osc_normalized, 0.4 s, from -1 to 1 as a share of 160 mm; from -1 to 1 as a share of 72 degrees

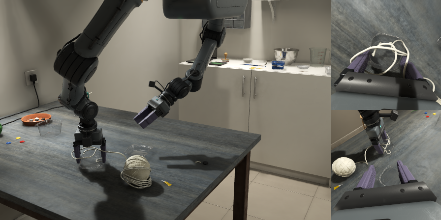R 276 6 140, 47 67 -57, 82 -57 0, 60. L 384 184 26, 7 -11 -99, -84 -54 0, 86. Base. Camera -529 1090 592, 51 -81 -29, -85 -53 -2

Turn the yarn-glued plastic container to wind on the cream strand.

[0.000, 0.000, 0.000, 0.000, 0.000, 0.000, -0.29, 0.001, -0.003, 0.107, 0.012, 0.005, -0.001, -0.84, 0.000, 0.000, 0.000]
